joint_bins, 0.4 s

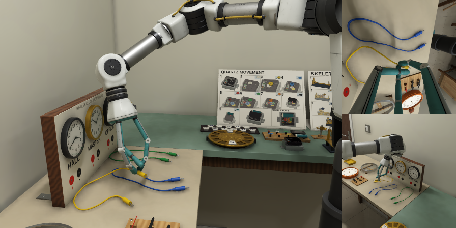R joints 94 37 -125 76 -57 66 68, 524 -142 70, -25 23 -94, -69 64 34, 14, tips 0 28 181, 6 0 199, -6 1 199. Torso joints 456. Camera 405 567 433, 3 -96 -27, -100 -3 0

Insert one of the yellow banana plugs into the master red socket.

130 125 128 129 123 132 118 46 128 128 128 128 128 128 128 128 128 128
